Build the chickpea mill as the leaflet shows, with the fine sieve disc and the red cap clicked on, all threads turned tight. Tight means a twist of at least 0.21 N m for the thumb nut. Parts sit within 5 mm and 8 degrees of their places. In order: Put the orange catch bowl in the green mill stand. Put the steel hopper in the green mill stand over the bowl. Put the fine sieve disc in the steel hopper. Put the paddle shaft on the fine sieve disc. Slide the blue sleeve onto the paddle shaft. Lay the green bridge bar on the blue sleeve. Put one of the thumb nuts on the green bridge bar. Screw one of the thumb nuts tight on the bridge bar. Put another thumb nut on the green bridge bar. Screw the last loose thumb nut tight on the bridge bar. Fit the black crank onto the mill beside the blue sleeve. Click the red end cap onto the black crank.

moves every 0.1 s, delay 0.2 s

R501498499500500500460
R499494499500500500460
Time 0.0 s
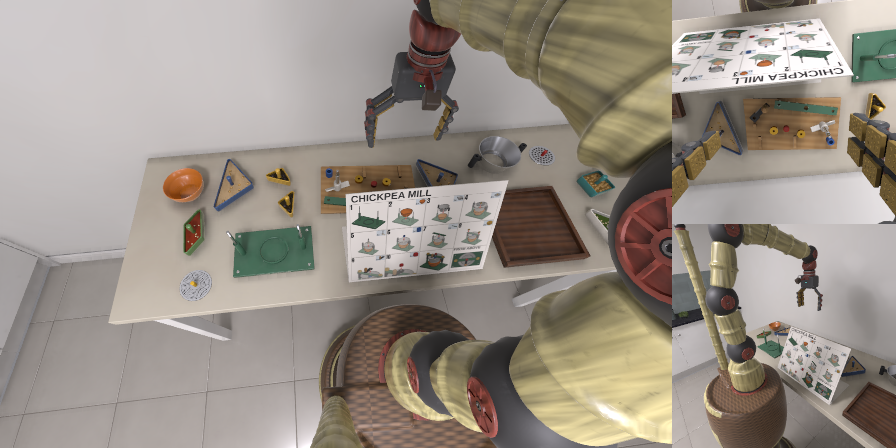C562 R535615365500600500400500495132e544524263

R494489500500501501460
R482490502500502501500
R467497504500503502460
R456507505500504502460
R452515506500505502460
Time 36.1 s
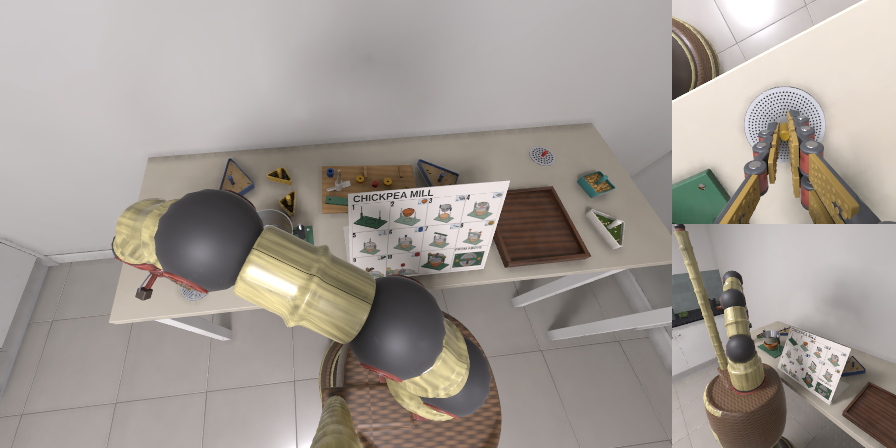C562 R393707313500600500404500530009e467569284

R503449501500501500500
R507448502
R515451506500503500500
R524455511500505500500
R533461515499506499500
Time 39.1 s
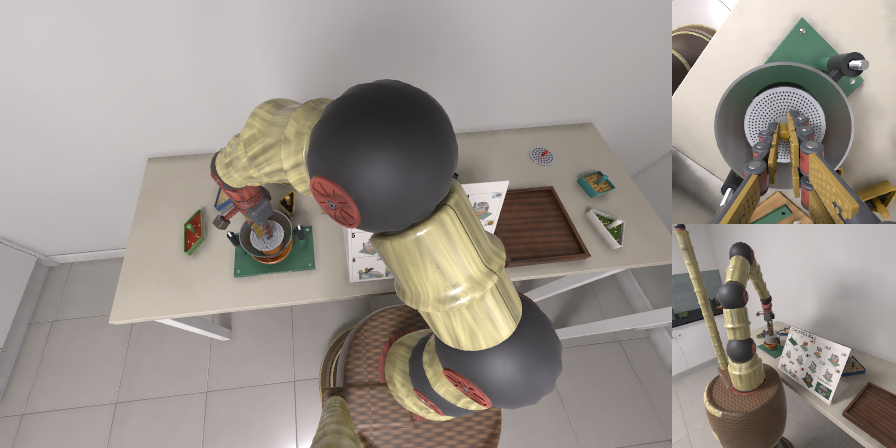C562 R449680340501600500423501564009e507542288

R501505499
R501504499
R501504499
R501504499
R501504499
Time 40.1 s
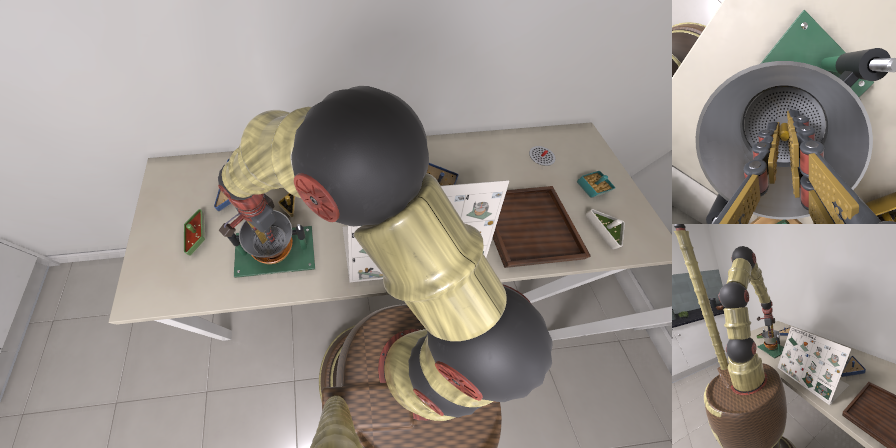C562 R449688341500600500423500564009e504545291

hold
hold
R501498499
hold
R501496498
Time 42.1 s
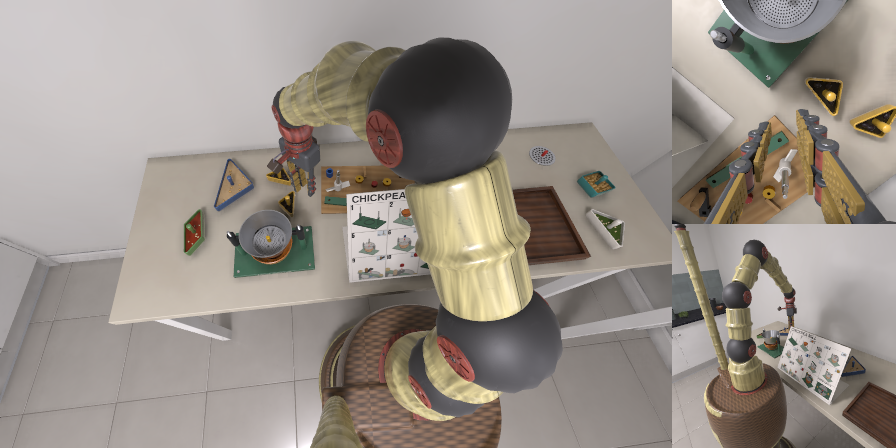C562 R478671374500600499422500562029e519541298

R533506537
R532507535501499500500
R530509532
R522509523
R513508514
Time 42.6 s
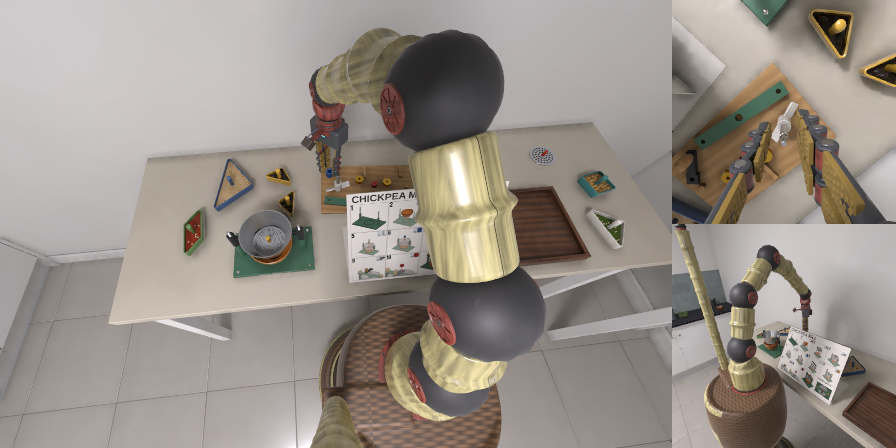C562 R495674394500600499421500561029e524547311

R506504505
hold
hold
hold
R501506499500499500500
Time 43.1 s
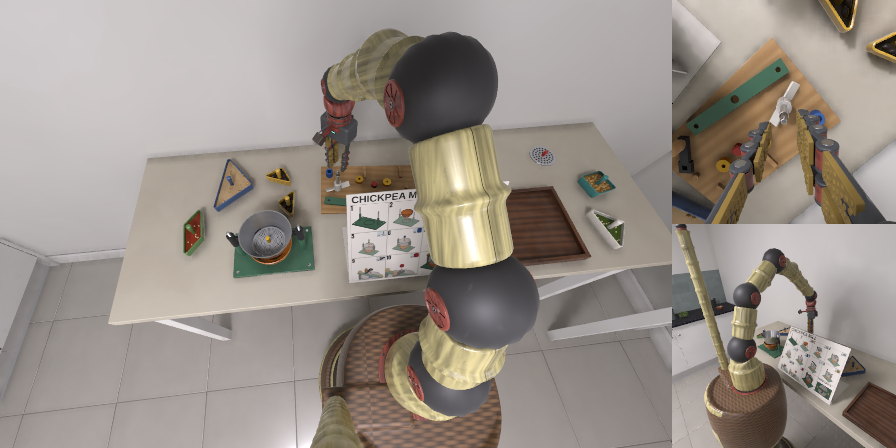C562 R500678400500600500421500561029e526550316

R501513499
R501522499
R501526499
R501526498
R501522498
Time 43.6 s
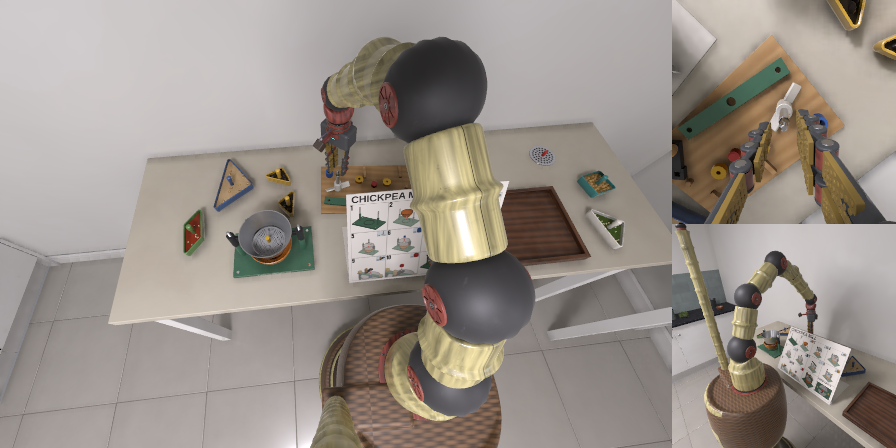C562 R500685400500600500420500560029e525553319

R501516498
R501510498
R501503499
hold
hold
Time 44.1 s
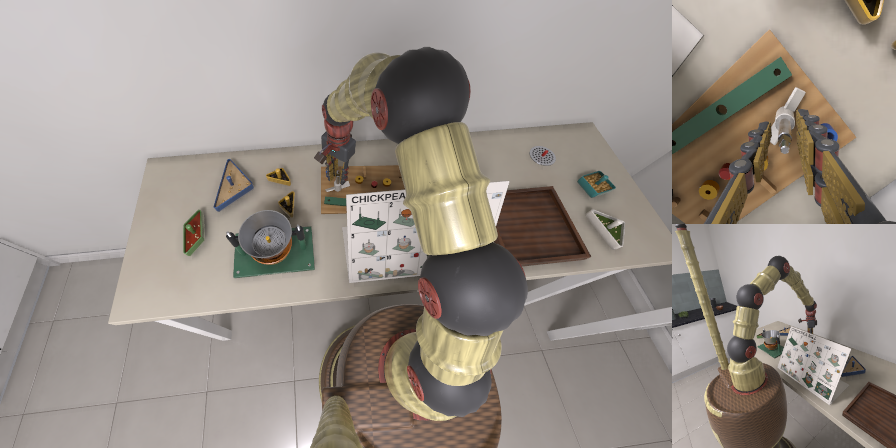C562 R500695400500600500420500560029e523558323

R501498499500500500471
hold
hold
hold
hold
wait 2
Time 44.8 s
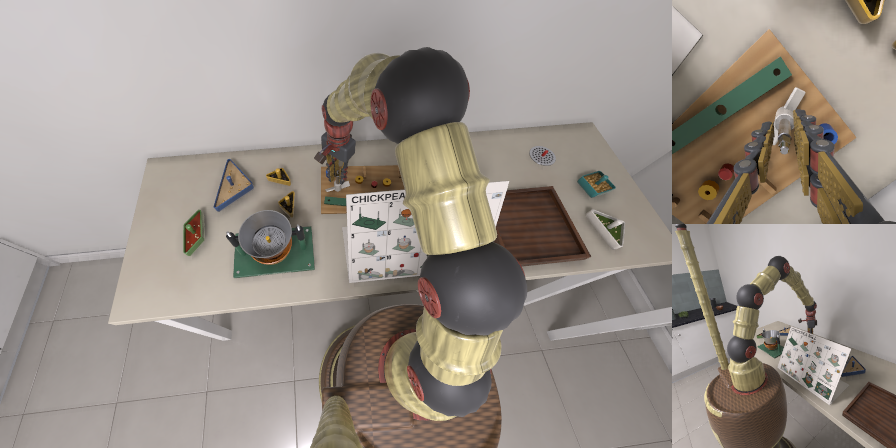C562 R500695400500600500420500560019e523558323

hold
hold
hold
R501497499
R501489499
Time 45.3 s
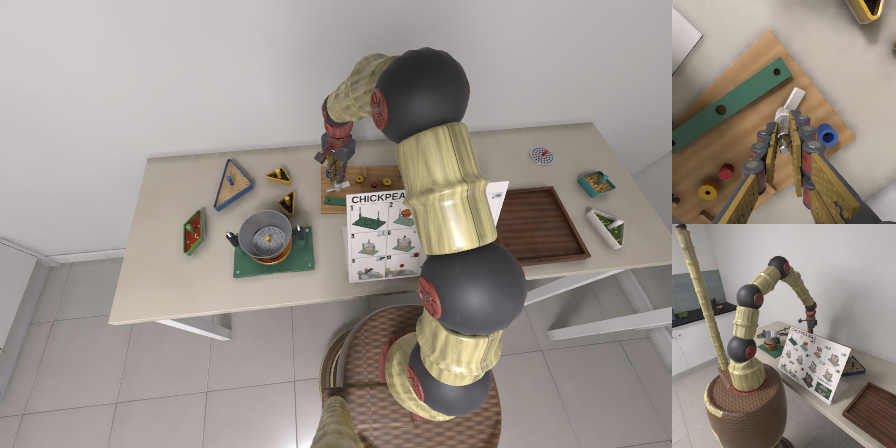C562 R500695400500600500420500560012e523558323

R501478499
R500464499
R498455495500501500500
R488455484500502500500
R477463471500503500500
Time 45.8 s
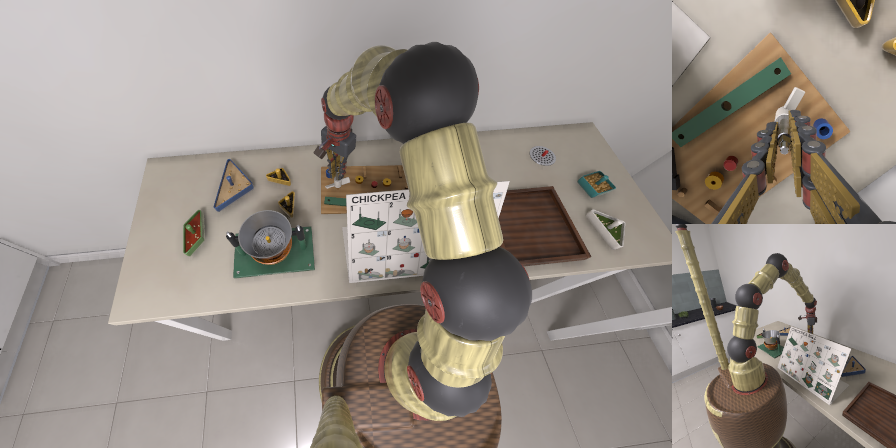C562 R500687399500600500420500560011e524554319

R470472463500504500500
R468476460499505500500
R468478460499505500500
R468480460499505501500
R468481459499505501500
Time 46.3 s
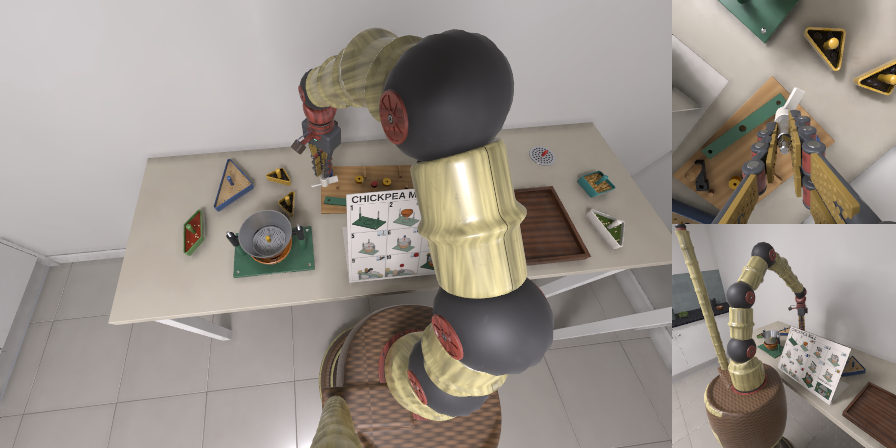C562 R488669385500600501424500565011e523543304

R468482459499505501500
R467482459499505501500
R467484459499505500500
R467485460500505500500
R468488460499505501500
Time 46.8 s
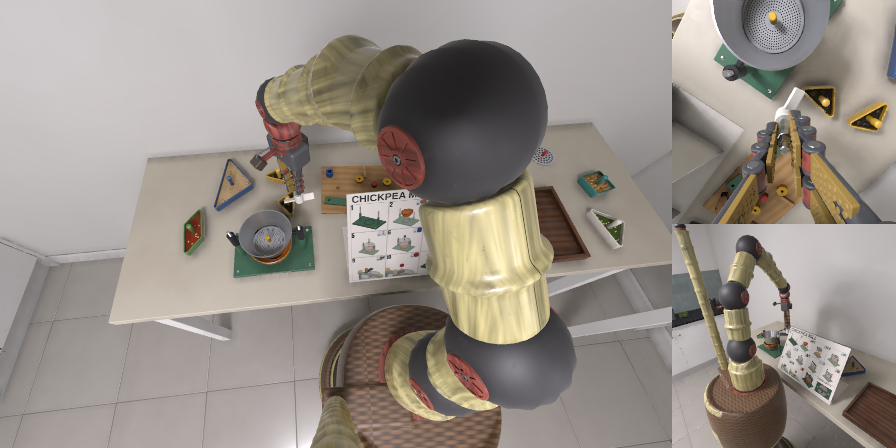C562 R470660364500600501430500572011e520536289

R469492462499505501500
R472497465499505501500
R480504474
R489509485499502501500
R497507494
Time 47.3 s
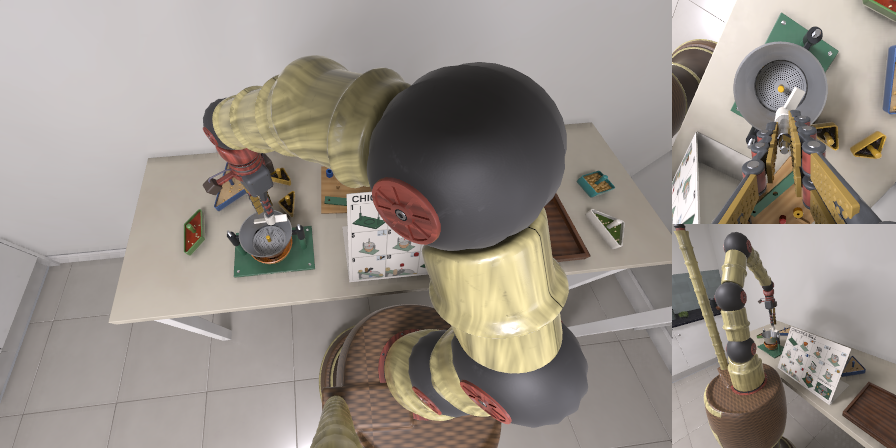C562 R452655344500600501437500578011e517534280

hold
hold
hold
R501505498
R501513499
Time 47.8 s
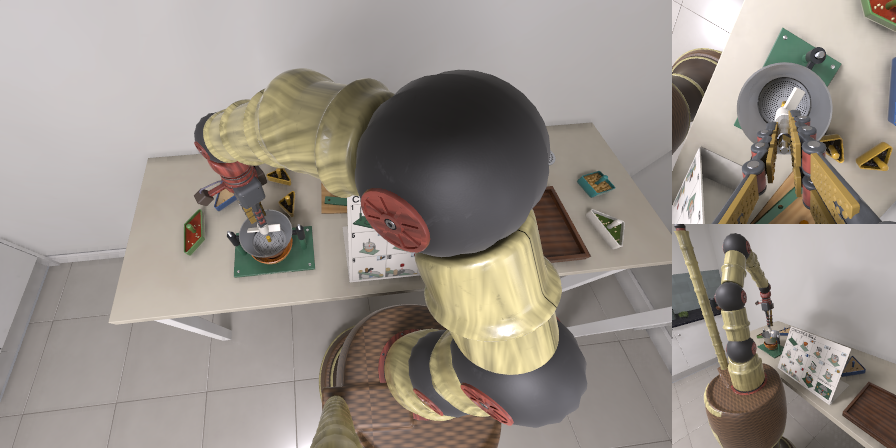C562 R449658340499600499439500579011e516534280

R501518499
R501518500501501500500
R501515499
R501510498
R501505499
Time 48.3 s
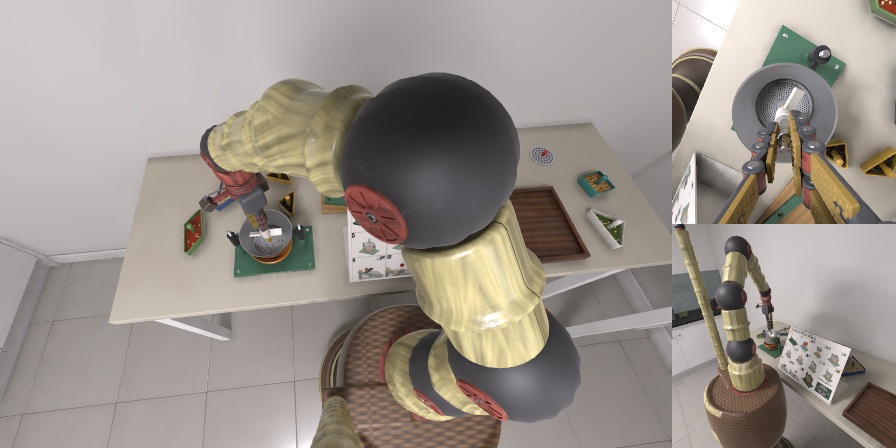C562 R449665340500600500439500579011e513537282

R501504499
R501505499
R501507499
R501509499
R501509499
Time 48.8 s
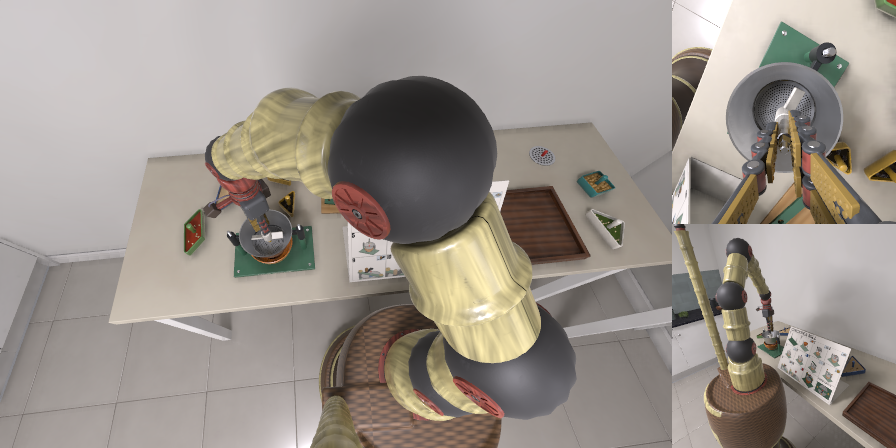C562 R449671340500600500439499579011e511538284

R501507499
R502503499
R502500499
R501499499
hold
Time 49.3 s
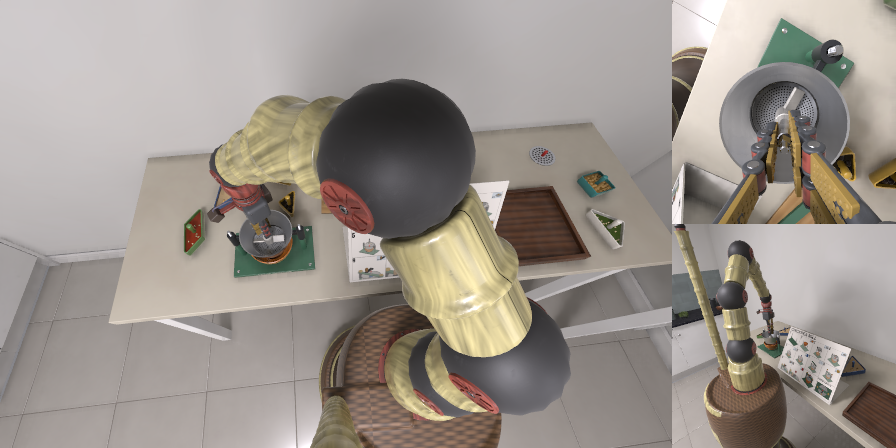C562 R449676340500600500439500579011e510540286

hold
R501499499500500500530
hold
hold
hold
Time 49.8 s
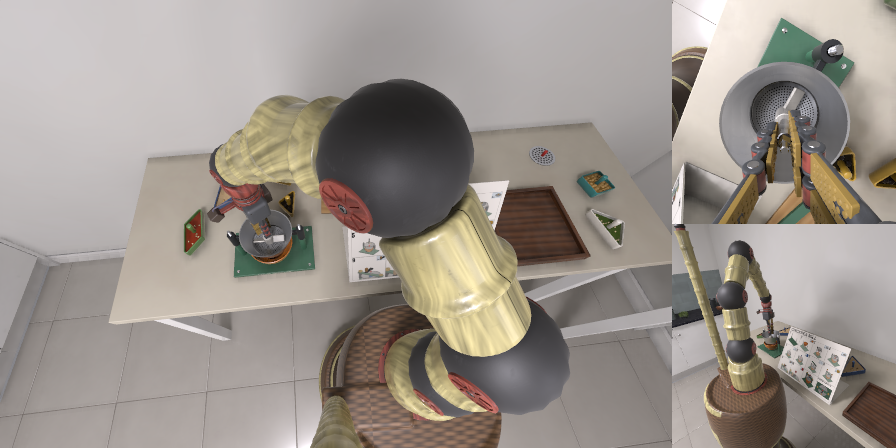C562 R449676340500600500439500579011e509540286

hold
hold
hold
hold
hold
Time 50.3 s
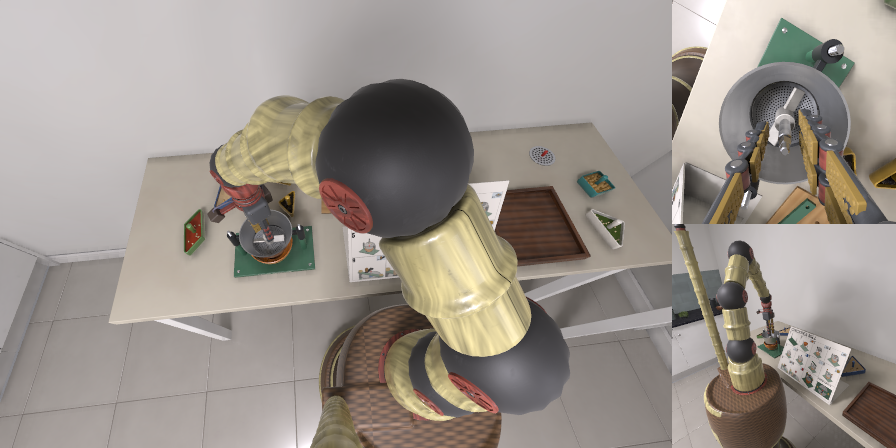C562 R449676340500600500439500579034e509540286

hold
R501494499
R501486499
R501473499
R501460498
R504456503
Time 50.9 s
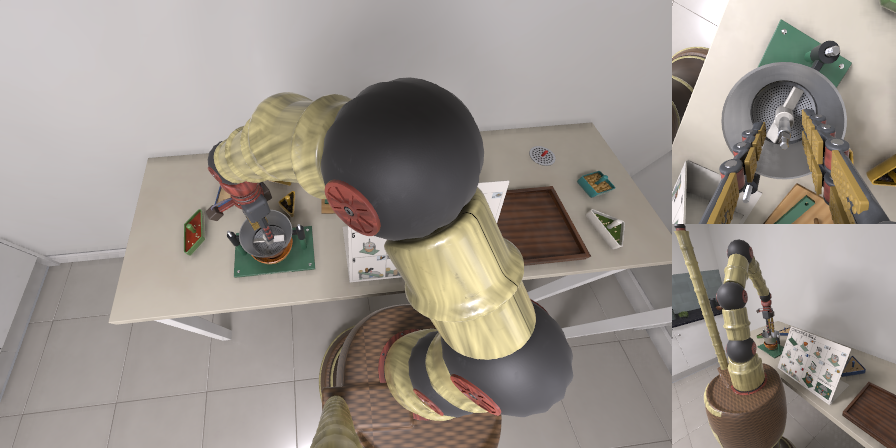C562 R449672340500600500439500580042e510539285

R508461511
R514478523
R521499535499501500500
R525515541499502499500
R526521542500502499500
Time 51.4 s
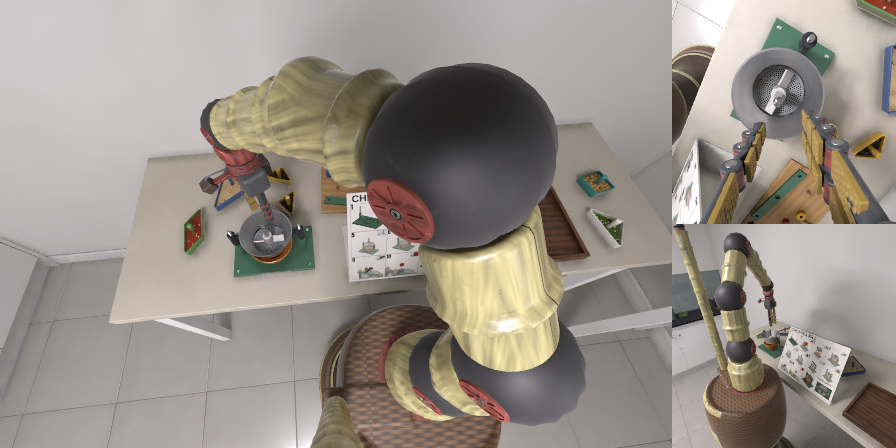C562 R453656348499600500439499580042e517534282

R526521541
R526521539501501500500
R526522539
R526523540501501500500
R525523540502501500500
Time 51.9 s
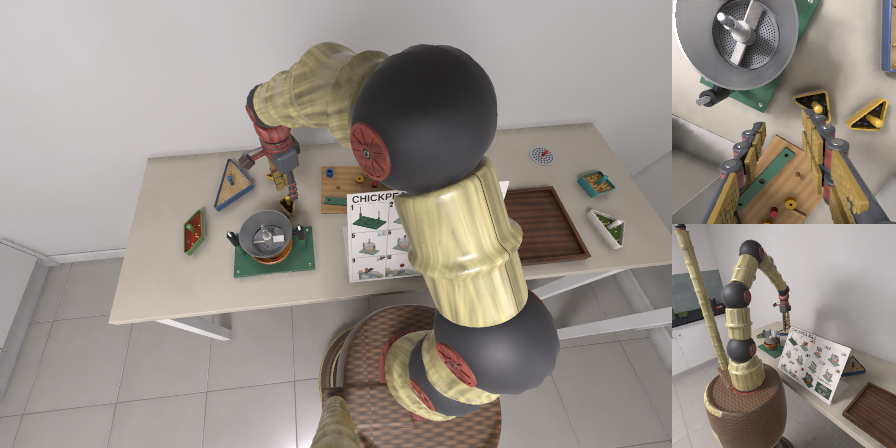C562 R466667370500600499442501581042e516540295

R524523540502501500500
R524523539501501499500
R525523538501501499500
R524523538501501500500
R523523537
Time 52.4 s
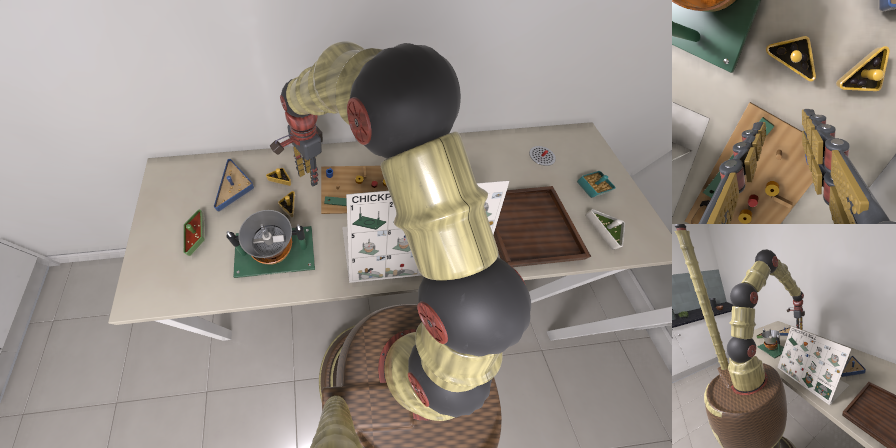C562 R479680391500600499443501582042e516550312

R522523535502501500500
R521523533502501500500
R517520527501501500500
R512515518501501500500
R507509509
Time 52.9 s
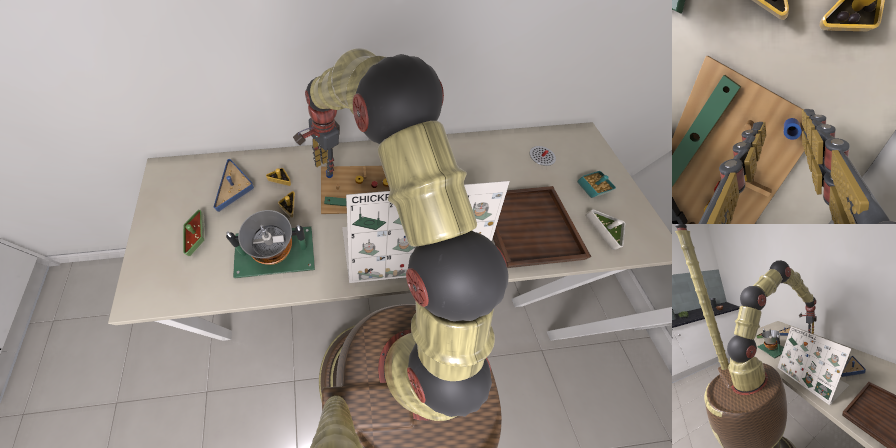C562 R490693410500600499445500584042e518563327

hold
hold
hold
R501499499
R501502499
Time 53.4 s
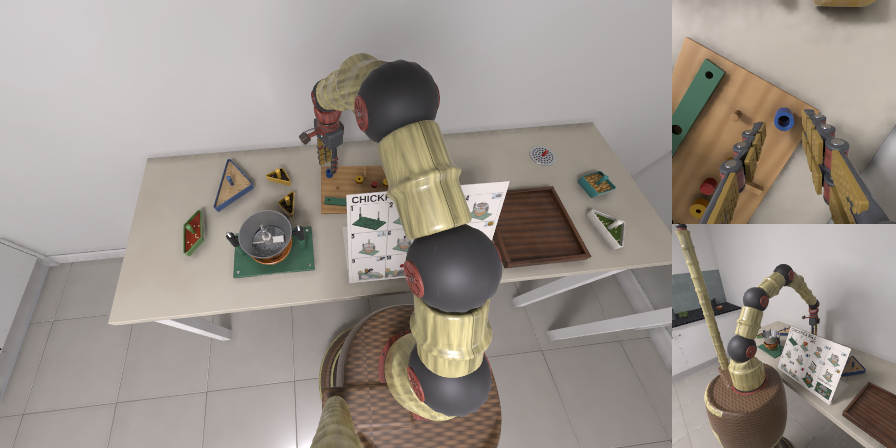C562 R492697414500600500446500584042e519567332

R501507499
R501513499
R501516499
R501515499
R501511499
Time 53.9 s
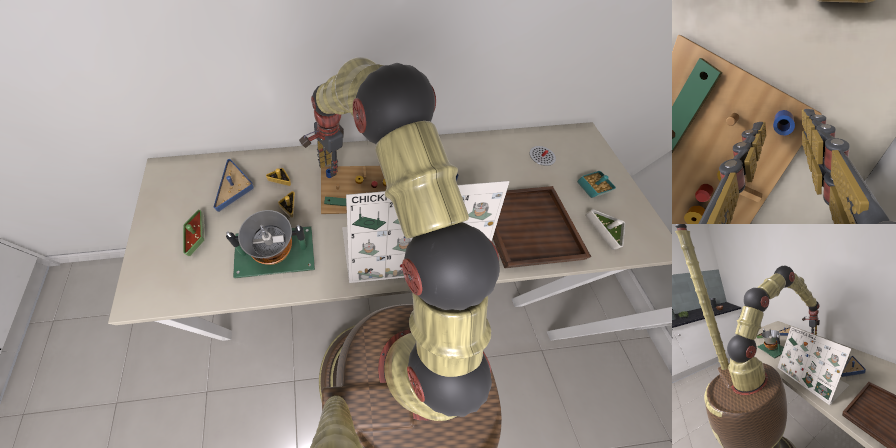C562 R492701414500600500446500584042e519569333

R501505499
hold
hold
R501498499500500500460
R501499499500500500460
R501499499500500500460
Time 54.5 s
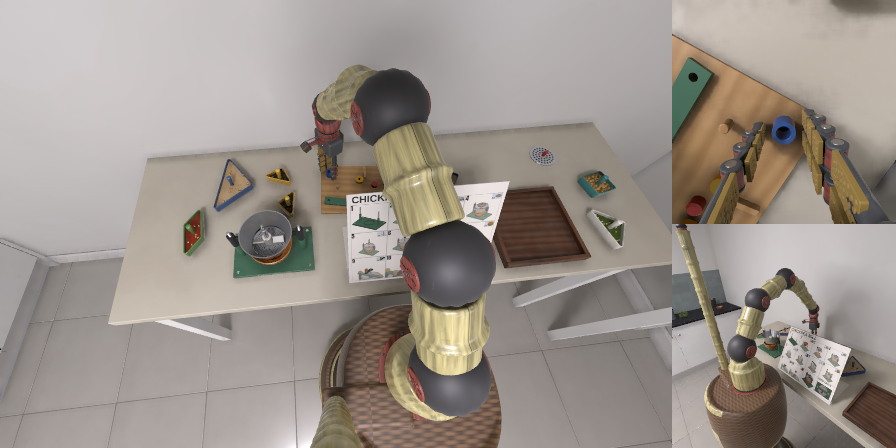C562 R492706414500600500446500584042e518572335

hold
Re497501505
R501498499500500500463
R501498499
hold
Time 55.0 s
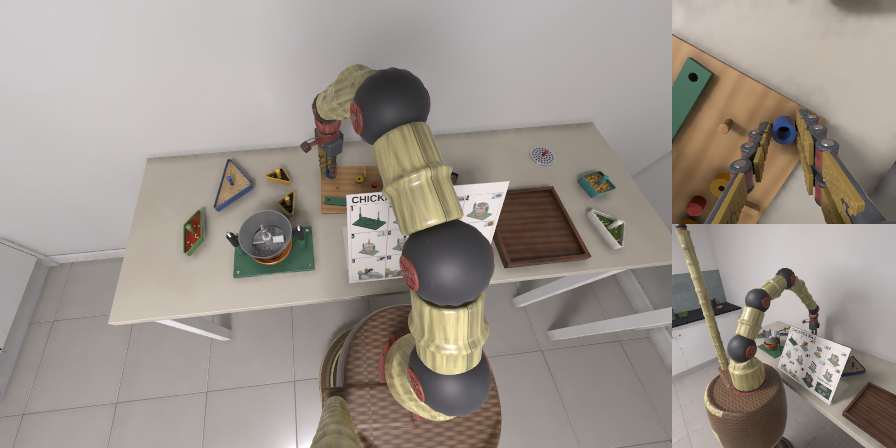C562 R492706414500600500446500584025e518572335

hold
hold
R501497498
R501490499
R500481498
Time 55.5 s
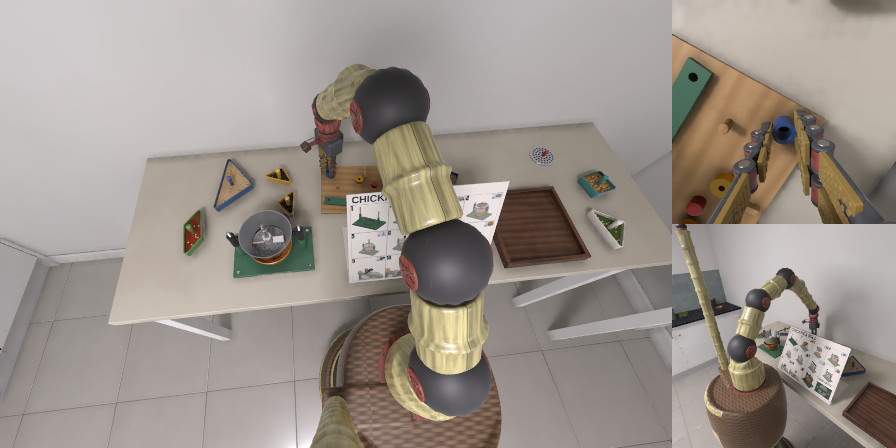C562 R493706414500600500446500584023e518572335

R497470493500499500500
R494464486500497500500
R487463476500495500500
R482467466500494500500
R479471462500493500500
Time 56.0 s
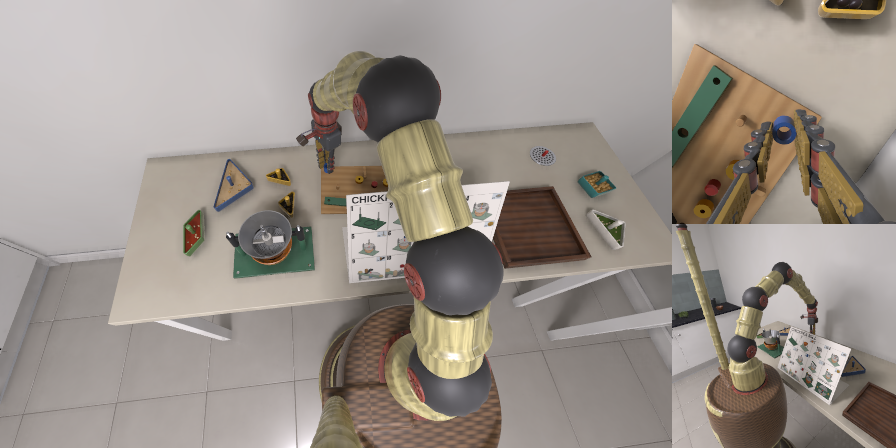C562 R491695411500600500444500583023e519565329

R478473461499492500500
R478474461499492500500
R478474461499492500500
R478475460499492500500
R478476459499492500500
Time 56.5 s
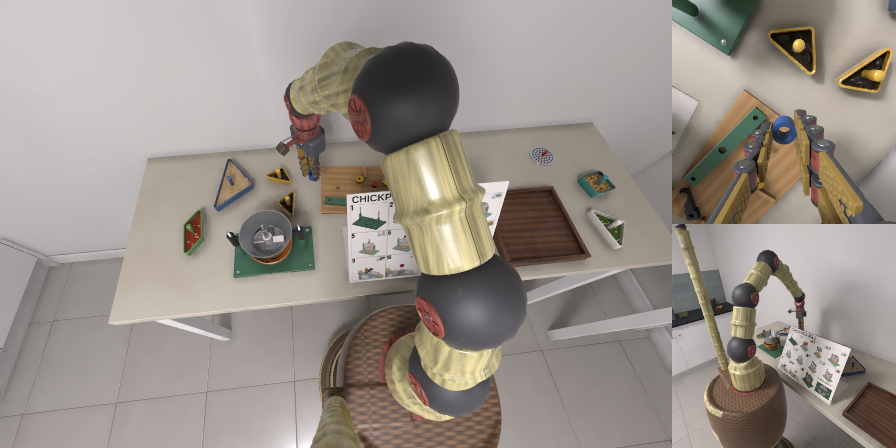C562 R478679391500600501433499574023e516551314

R478476459499492501500
R478476460499492501500
R478477460499492500500
R478478461499492500500
R478478461499492500500
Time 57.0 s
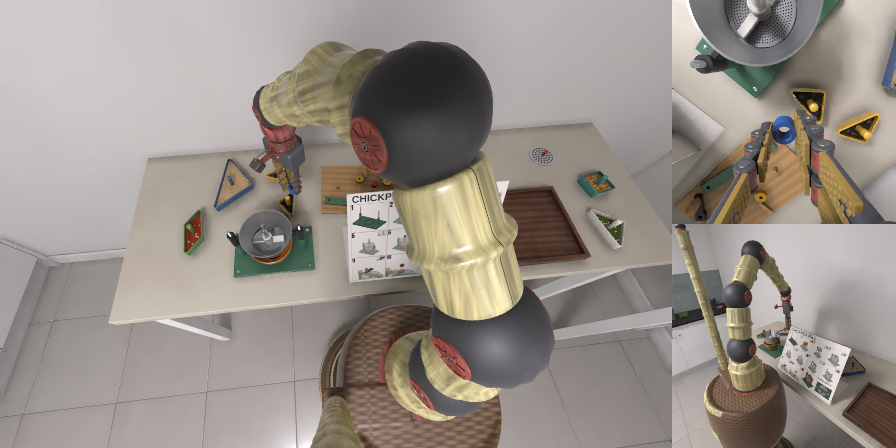C562 R466667370500600501422499563023e516541298

R478478461499492501500
R479480463499492501500
R481483466499493500500
R486490474499495500500
R491495483499497500500
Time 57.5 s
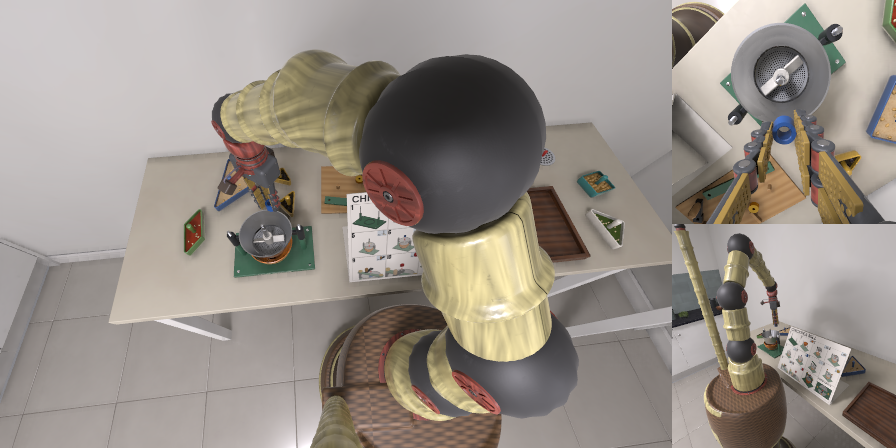C562 R455657351500600501415499552023e517535284

R496498492499498501500
hold
hold
hold
R500505493
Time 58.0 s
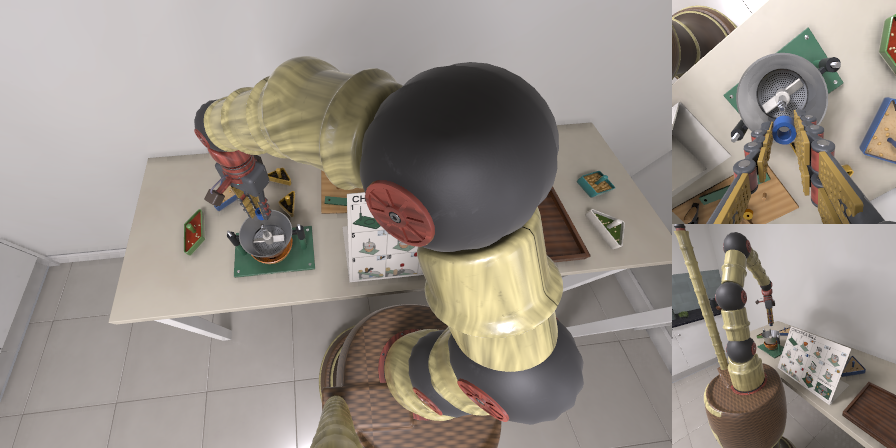C562 R450655344499600500412499547023e517534281

R498511489
R498513491501500499500
R499510495
R501507497
R501505498
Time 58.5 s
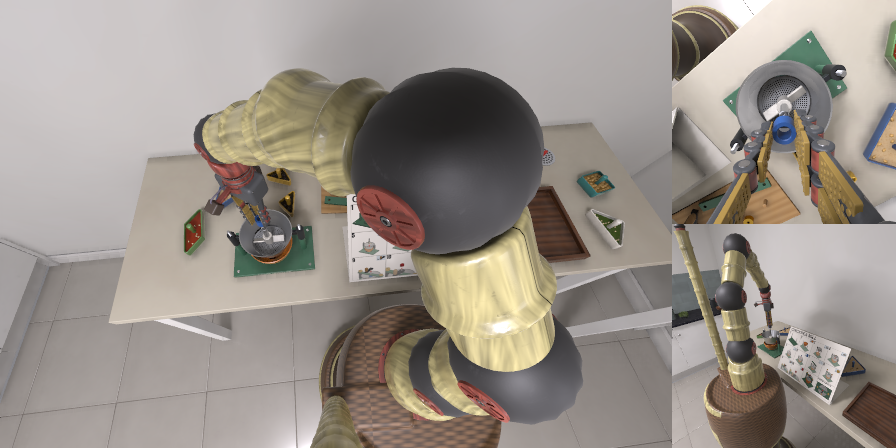C562 R449660341500600501412500547023e515534281

R501507499
R501510499
R501514499
R501517499
R502519499
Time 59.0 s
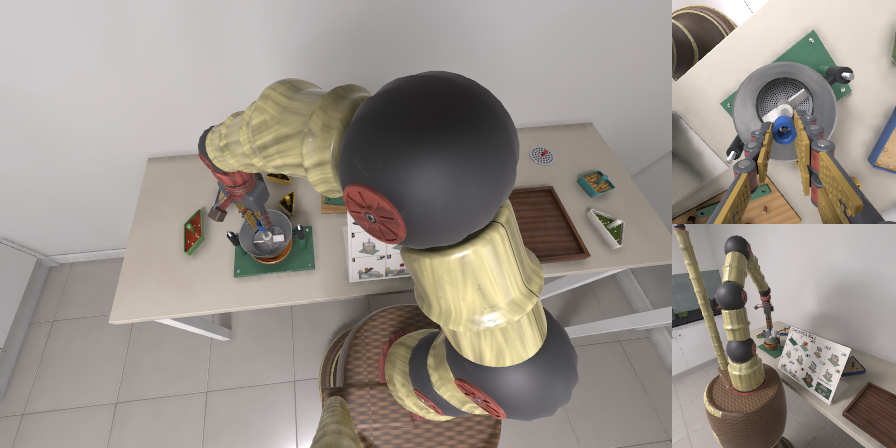C562 R449665341500600501412500547023e513536282

R502519499
R501516499
R501512499
R501508499
R502506499
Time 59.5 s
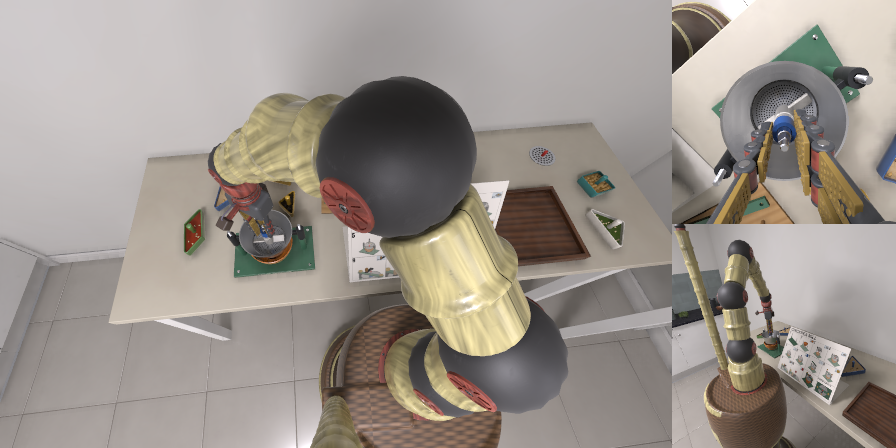C562 R449675341500600501412500547023e509539286

hold
hold
R501500498500500500520
hold
hold
hold
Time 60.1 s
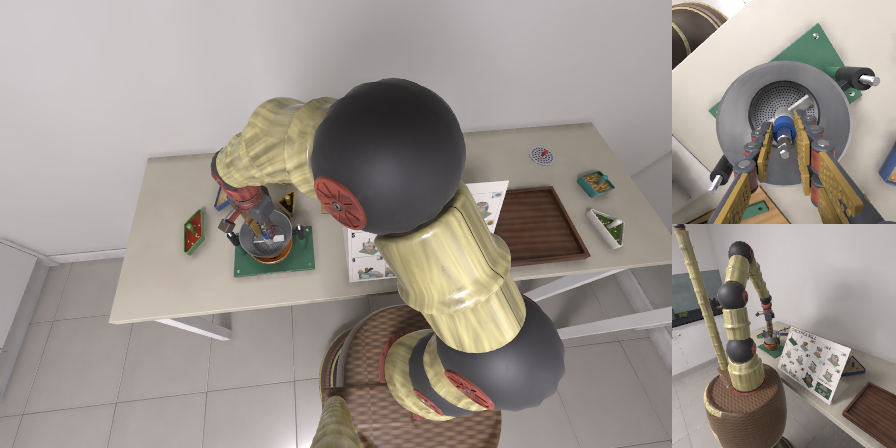C562 R449678341500600501412500547023e508540287

hold
hold
hold
hold
R501496499
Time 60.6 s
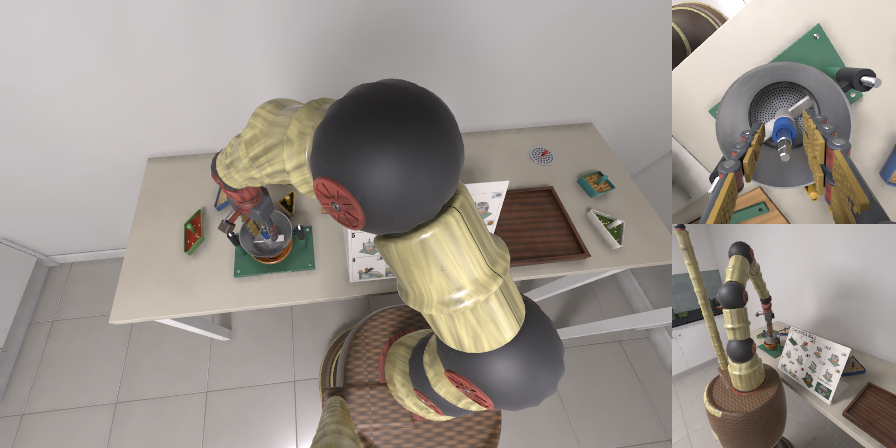C562 R449678340500600501412500547043e508540287

R501489499
R501479499
R501465499
R502453500
R505450503500502500500
R510458508500506500500
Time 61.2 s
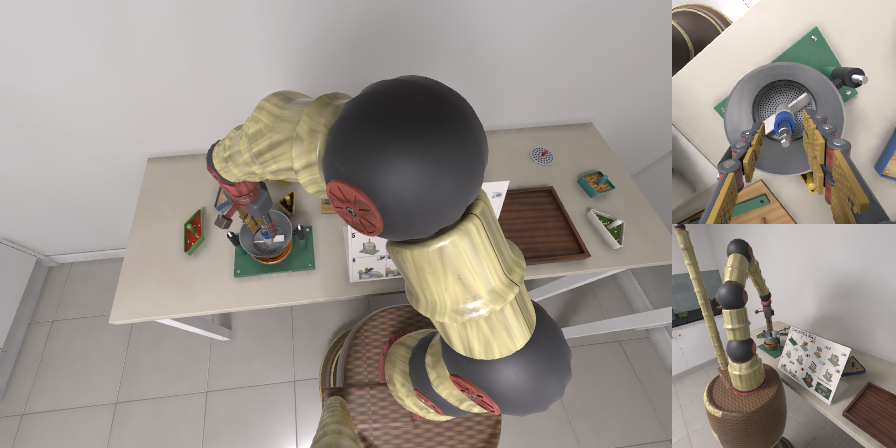C562 R450670340500600501412500547044e512538283

R519481518500511500500
R528503528499516500500
R533517532499519500500
R534521532500520500500
R535523529501520499500
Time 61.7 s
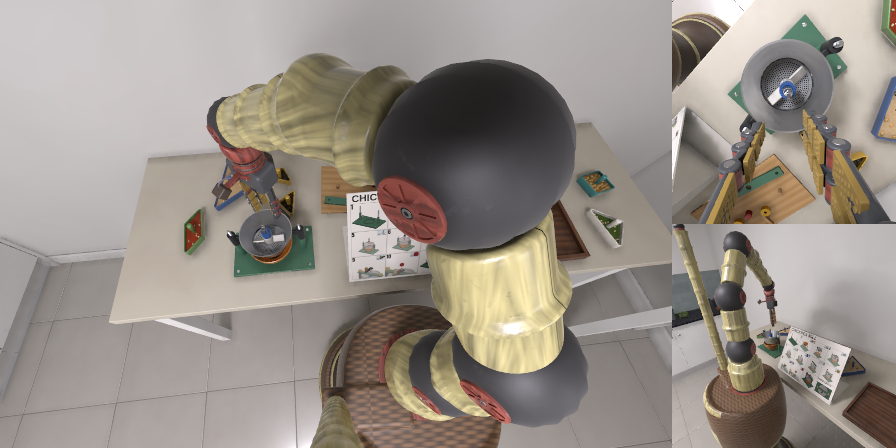C562 R457656348500600500420500560044e518534282

R535523528501519499500
R535523528501519499500
R535524528501519500500
R536525527501519500500
R538525525501519499500
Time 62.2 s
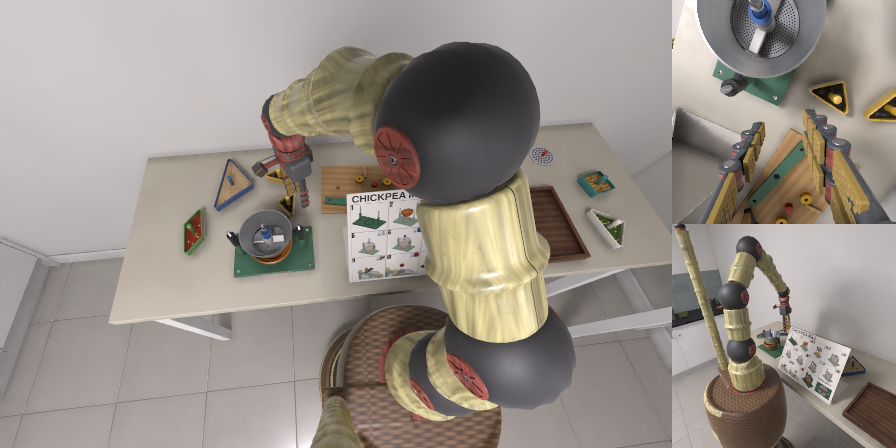C562 R475668365500600500447500585044e520538293

R540524523501519499500
R541524520501519500500
R543524516501520500500
R544525512501519499500
R542525510501517499500
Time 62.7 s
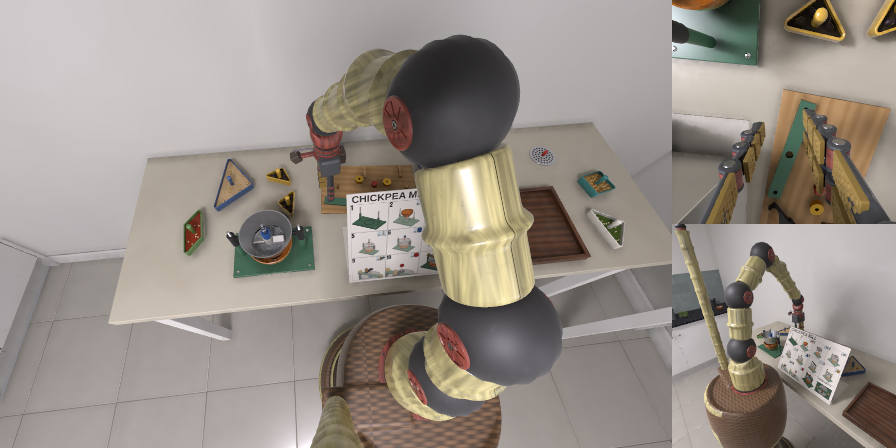C562 R495682378500600499480501598044e524544305

R538526508501515499500
R527522505501511499500
R515516502501506500500
R506508500
R502502499
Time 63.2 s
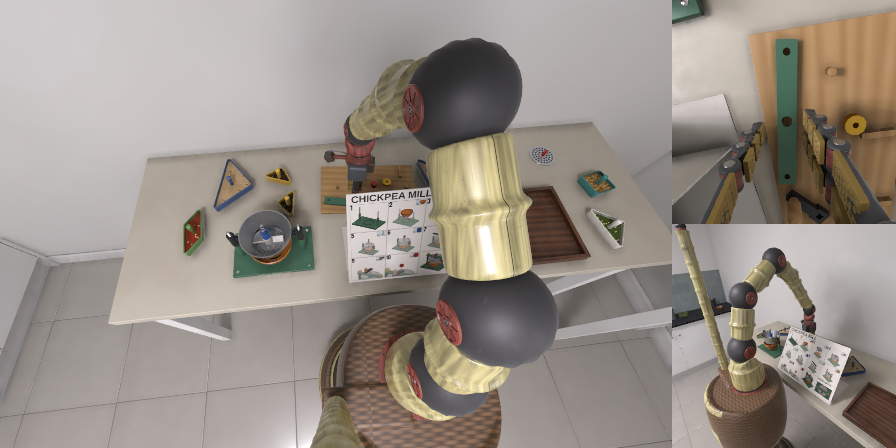C562 R514696384500600499509501600044e530550314

hold
hold
R502504499
R502511500
R501516500
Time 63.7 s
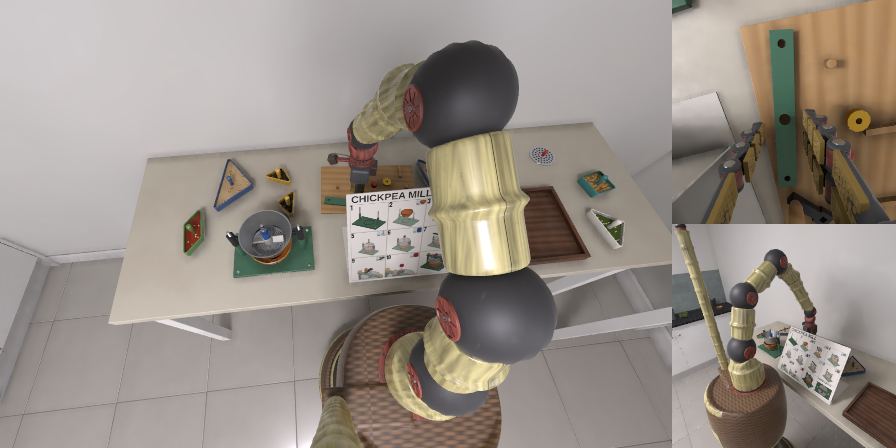C562 R515698384500600500511500599044e531551315

R501517500
R501514498
R501509498
Re497504510
R501500499
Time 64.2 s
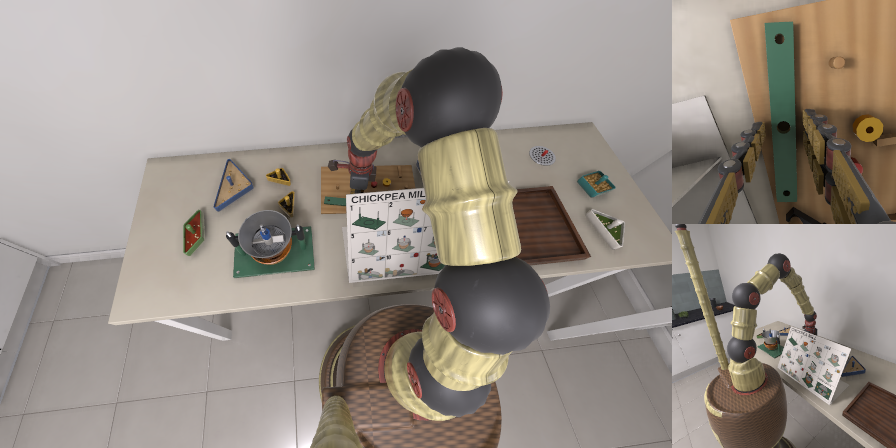C562 R516706384500600500511500599044e530556320

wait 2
R501498499500500500460
R501498499500500500460
R501498499500500500460
hold
R501498499500500500460
